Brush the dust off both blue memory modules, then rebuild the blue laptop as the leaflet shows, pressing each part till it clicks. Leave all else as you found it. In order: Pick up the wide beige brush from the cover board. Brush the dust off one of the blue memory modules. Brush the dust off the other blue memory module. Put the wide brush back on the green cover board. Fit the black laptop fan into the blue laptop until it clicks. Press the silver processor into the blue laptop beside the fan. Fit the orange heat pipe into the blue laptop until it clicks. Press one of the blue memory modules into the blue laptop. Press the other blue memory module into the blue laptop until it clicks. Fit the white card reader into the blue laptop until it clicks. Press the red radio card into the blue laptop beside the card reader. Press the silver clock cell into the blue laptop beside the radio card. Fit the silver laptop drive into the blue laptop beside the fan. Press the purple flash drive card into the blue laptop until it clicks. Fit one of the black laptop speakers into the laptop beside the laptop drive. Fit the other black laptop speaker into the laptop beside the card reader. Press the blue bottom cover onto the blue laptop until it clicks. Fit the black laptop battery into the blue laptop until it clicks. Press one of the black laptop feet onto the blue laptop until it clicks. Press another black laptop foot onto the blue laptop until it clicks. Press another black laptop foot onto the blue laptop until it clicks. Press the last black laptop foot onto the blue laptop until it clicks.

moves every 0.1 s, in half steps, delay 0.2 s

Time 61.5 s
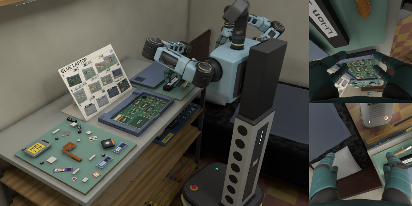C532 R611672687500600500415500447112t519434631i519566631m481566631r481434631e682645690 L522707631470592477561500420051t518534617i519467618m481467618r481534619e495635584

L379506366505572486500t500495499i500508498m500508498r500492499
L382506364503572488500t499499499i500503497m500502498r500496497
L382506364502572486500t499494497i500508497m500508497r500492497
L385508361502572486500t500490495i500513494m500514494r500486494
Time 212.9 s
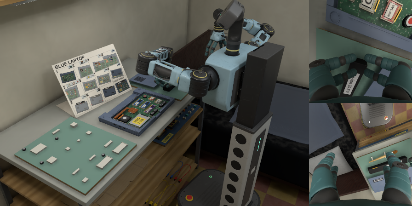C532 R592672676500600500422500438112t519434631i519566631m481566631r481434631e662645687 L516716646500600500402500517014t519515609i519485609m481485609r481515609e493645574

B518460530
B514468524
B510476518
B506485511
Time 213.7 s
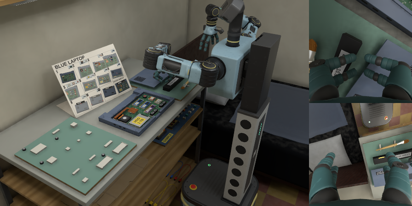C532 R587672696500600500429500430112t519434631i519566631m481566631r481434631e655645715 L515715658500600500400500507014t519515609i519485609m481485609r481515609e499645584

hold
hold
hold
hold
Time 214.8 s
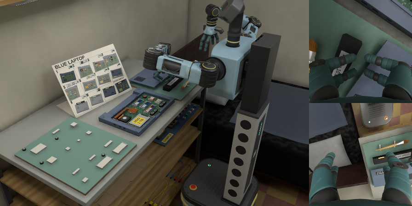C532 R587672696500600500429500430112t519434631i519566631m481566631r481434631e655646715 L515716658500600500400500507014t519515609i519485609m481485609r481515609e500645584

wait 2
Rt500501500i500499500m500499500r500501500 Lt500502500i500499500m500498500r500502500
R497500500t500512500i500488500m500488500r500512500 L500498497t500511501i500490501m500490501r500510501
R493502500 L500494497m500490501r500510501
R488506504500498500500t500511500i500489500m500489500r500511500 L500492497
R482508506498498501500t500510499i500490499m500490499r500510499 L500488497i500496500
R476512508498496501500t500511498i500489500m500489500r500511500 L500486497
R470516510498496504500t500511493i500489495m500489495r500511495 L500482497500498500500
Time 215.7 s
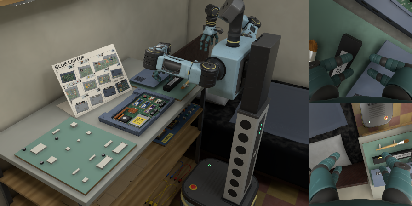C532 R585673697500600500429500429088t519448631i519552631m481552631r481448631e654645715 L515715658500600500400500507033t519525610i519475610m481475610r481525610e500645584

R464520515498494504500t500515485i500488488m500488488r500512488 L499478498500490500500
R456522518498494504500t500516483i500484482m500484482r500517482 L494476499500478500500
R449526521497494502500t500513486i500486484m500486484r500514484 L488476501501458502500
R441530525498494504500t500508491i500489488m500489488r500511488 L481478504500438503500
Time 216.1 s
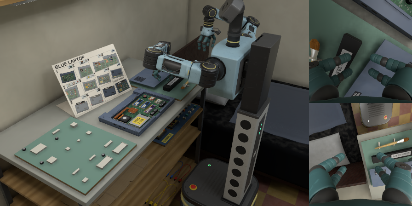C532 R581675699499600498431498428060t519464621i519540625m481540625r481460625e651645716 L515712658500600500400500504034t519525610i519475610m481475610r481525610e500644584

R435534527498494504500t500503497i500496495m500496495r500504495 L474482505500410503500e506484508
R430536530498494504500t500501498i500497497m500497497r500502497 L468484507498388504500
R429538532498492504500t500502499i500498499m500498499r500502499 L463488508498370504500
R426538531498492504500t500506497i500491496m500491496r500509496 L459490509496358505500
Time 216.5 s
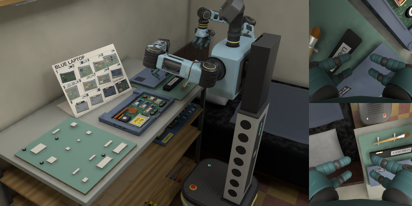C532 R571680703498600496434496425037t519474610i519527611m481527611r481473611e645645718 L511709659499600499407499464034t519525610i519475610m481475610r481525610e500642584

R424538532498492504500t500502499i500496498m500496498r500504498 L456492511495352504500e514494525
R424538532498494504500t500498500i500501499m500501499r500499499 L451494512495348504500e515496526
R424538532498494504500t500496502 L451494512495346504500e516498528
R424540532498494504500e438502504 L451496512494346502500e517502525
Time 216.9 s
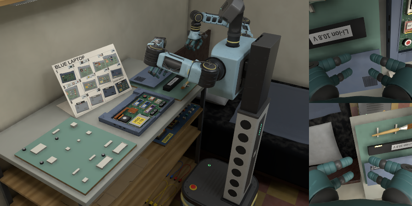C532 R561685708497600494437494423028t519478608i519522609m481522609r481478609e636646720 L505708660498600496448496415034t519525610i519475610m481475610r481525610e502641587

R424538532496494505500e437502503 L453498511496344501500e514508525
R423538534498492507500 L454500509496346501500e514508525
R424538532 L457500510496346498500
R424538532499492506500 L459500509496346498500
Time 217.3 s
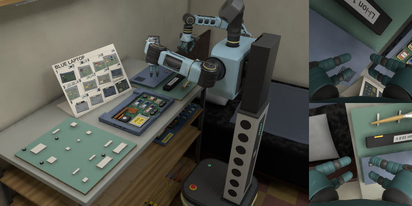C532 R549692713496600492439491421035t519474610i519525609m481525609r481475609e627646721 L498708663502600493525493403034t519525610i519475610m481475610r481525610e504641591

R426538531498494504500 L460502507498346497500
R427536530498492504500 L464504505498346497500e502510506
R432536529498494504500 L465506504499346496500e497506500
R437534526498494504500 L468506504499346496500e496502495
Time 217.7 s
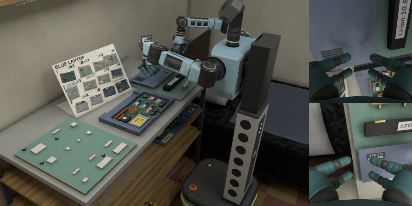C532 R537698719494599490443488419035t519474610i519525609m481525609r481475609e616648720 L491708665509599496591490460034t519525610i519475610m481475610r481525610e505643593

R443532523498494504500 L472506503501348494500e492498486
R449530521498494504500 L474508502502352496500
R454530519498494504500 L478508501502366496500
R460530517498494504500 L481510502502384496500
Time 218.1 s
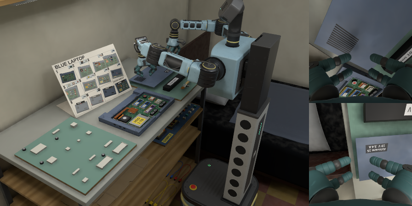C532 R528703723493599488445486417035t519474610i519525609m481525609r481475609e607650718 L487709666512599503595488528034t519525610i519475610m481475610r481525610e504643591

R465530514 L486510501503408498500
R471530512500496503500 L490512500502432499500
R476530508 L493512498502456499500
R484526505 L496512498
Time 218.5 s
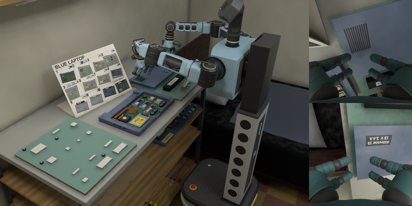C532 R522708726492599486448484416035t519474610i519525609m481525609r481475609e601652716 L484711667509599511563486577034t519525610i519475610m481475610r481525610e502642588

R490524503 L499512498500488500500
R493520500 L500510497
R497516500 L500508497
R499512498498500501500
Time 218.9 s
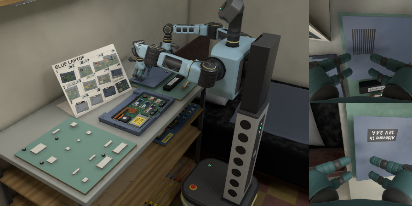C532 R519712727492599486449484416035t519474610i519525609m481525609r481475609e598654714 L483713667508599512551485585034t519525610i519475610m481475610r481525610e502643588

hold
hold
hold
hold
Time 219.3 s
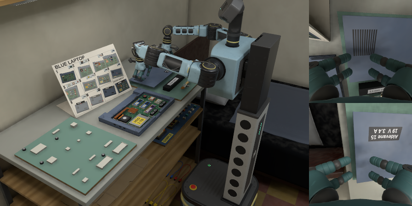C532 R519714727492599485449483416035t519474610i519525609m481525609r481475609e597655714 L483714667508599512550486585034t519525610i519475610m481475610r481525610e502643588

R503498498
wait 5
R502496496
hold
hold
hold
hold
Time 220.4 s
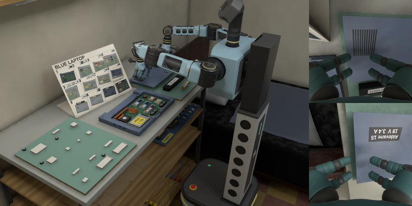C532 R519714727492599485449483416035t519474610i519525609m481525609r481475609e598655714 L483714667508599512550486585034t519525610i519475610m481475610r481525610e502643588

R501500494 L502502496
R501504492 L501506492
R502508486502500499500 L500512487
R501512482 L500516483503502500500e494500489
R500516480 L501518482
R501518482503500500500e494504499 L500520483
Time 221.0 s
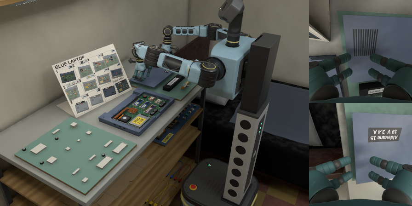C532 R519715726492599486449483416035t519474610i519525609m481525609r481475609e598655714 L483715666508599512550486585034t519525610i519475610m481475610r481525610e501644587

R500518487e496502498 L502520486
R501518492 L501520492502500499500
R501514494 L502516496
R502510496 L500512497
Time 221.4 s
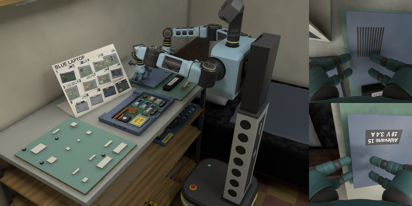C532 R519718724492599487449485415035t519474610i519525609m481525609r481475609e598656715 L482718664508599513551485585034t519525610i519475610m481475610r481525610e500644586

hold
hold
hold
R500500497
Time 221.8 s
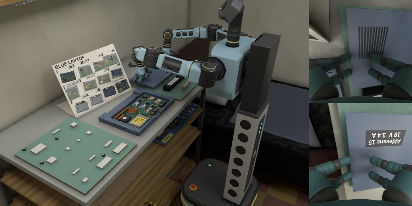C532 R519720724492599487449484415035t519474610i519525609m481525609r481475609e598656715 L482720664508599514551484584034t519525610i519475610m481475610r481525610e500645586

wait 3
R501498494 L504498499
R500498493 L505498504
R497498490 L506498505
R497498490t500501499 L506500505
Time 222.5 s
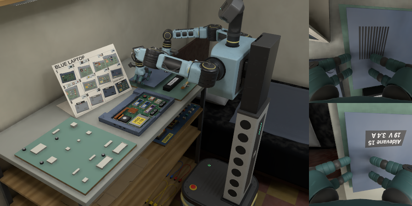C532 R519720724492599487449485415035t519474610i519525609m481525609r481475609e598656714 L483720664508599514551484584034t519525610i519474610m481475610r481525610e500645586

R496500491 L506500505
R496500491
hold
Li500501499
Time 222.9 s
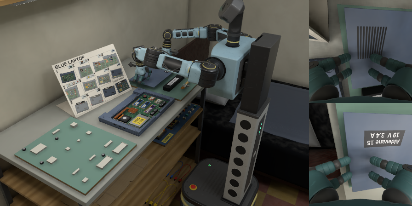C532 R518719723492599487449485415035t519474610i519525609m481525609r481474610e598656714 L483719665508599513551485585035t519525610i519474610m481474610r481525610e501645586

Lm500501499
Rr500501499
L505504504
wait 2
Rt500502498
R496500491 L505500504
R496496491 Li500502499
R496494491 L505496504i500502498
R497492490 L505494504
R498488491r500502498 L507490502m500502498
R498486491 L507488502
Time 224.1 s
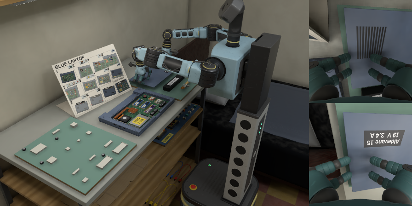C532 R518719723492599487449485415035t519474610i519525609m481525609r481474610e597656714 L483719665508599513551485585035t519525610i519474610m481474610r481525610e501645586

R498484491t500503497 L508484504
R498484491 L507484502i500503497
R497486490 L505486504
R497486490r500502498 L505488504m500503497
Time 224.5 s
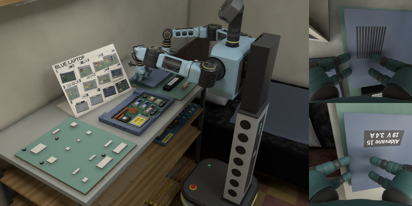C532 R518718723492599487449485415035t519474610i519525609m481525609r481474610e598656714 L483718665508599513551484585035t519525610i519474611m481474611r481525610e501644586

R497488490 L507488502
R496488491 L508490504i500504496
L508492504
Lm500504496
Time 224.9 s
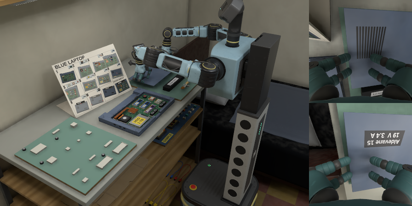C532 R518716723492599487449485415035t519474610i519525609m481525609r481474610e598655715 L483716665508599513551484585035t519525610i519474611m481474611r481525610e501643586

R497496490
Li500504496
hold
Li500504496
hold
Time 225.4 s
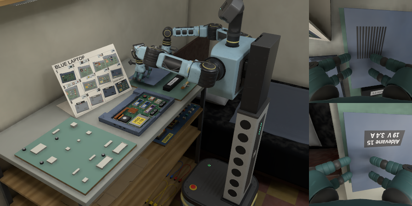C532 R518715723492599487449485415035t519474610i519525609m481525609r481474610e598655715 L483716665508599513551484585034t519525610i519475610m481475610r481525610e501643586

hold
Li500504496
Rr500503498
Lm500504496
hold
hold
Li500504496
hold
hold
hold
Rt500503497 Li500504496
hold
Rr500503497
hold
hold
hold
hold
Lm500503497
hold
hold
hold
Rt500503498r500503498
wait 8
Lm500503498
Li500504497
hold
hold
hold
hold
hold
hold
B497502500
Lm500504497 B486507500
Rt500504497 L508496501i500505496 B472513500
B463517500
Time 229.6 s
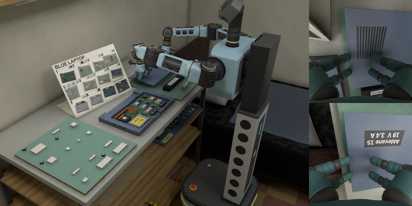C532 R519716723492599487449485416035t519474610i519525609m481525609r481474610e599655713 L483716664508599513551484585035t519525610i519474610m481474610r481525610e502643584

B465516500
B476511500
B490506500
B497508500
